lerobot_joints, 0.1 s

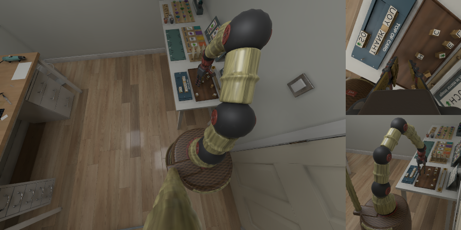R joints 20 18 32 92 1 38 -49, 560 -186 82, 1 1 -100, 47 -88 0, 31. Torso joints 203. Base. Camera 32 176 869, 36 -9 -93, -25 -97 0
{"j1.pos": 19.7, "j2.pos": 17.9, "j3.pos": 31.8, "j4.pos": 92.0, "j5.pos": 1.0, "j6.pos": 37.7, "j7.pos": -48.8, "grip.pos": 24, "t1.pos": 203.3, "forward.pos": 0.0, "left.pos": 0.0, "turn_left.pos": 0.0}

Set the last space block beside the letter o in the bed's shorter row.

{"j1.pos": 24.6, "j2.pos": 19.5, "j3.pos": 31.3, "j4.pos": 90.1, "j5.pos": -0.3, "j6.pos": 38.4, "j7.pos": -64.6, "grip.pos": 24, "t1.pos": 203.3, "forward.pos": 0.1, "left.pos": 0.0, "turn_left.pos": 0.0}
